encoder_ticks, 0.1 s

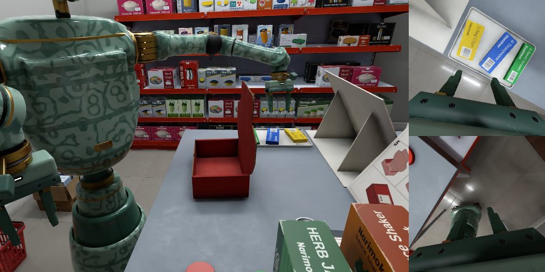R joints 120 45 -127 106 -100 80 -152, 469 -246 996, 0 0 -100, 4 -100 0, 46. L joints 97 87 -107 59 135 -84 -41, 377 686 954, 18 -12 -98, -54 -84 0, 66. Torso joints 349. Base. Camera 905 -249 1301, -67 62 -41, 69 72 -3
3418,2555,605,3250,906,2954,319,46,3153,3037,833,2723,3578,1095,1586,66,349,0,0,2048

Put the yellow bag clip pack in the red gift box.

3418,2555,605,3251,906,2954,320,46,3154,3039,834,2727,3576,1096,1588,66,349,0,13,2001
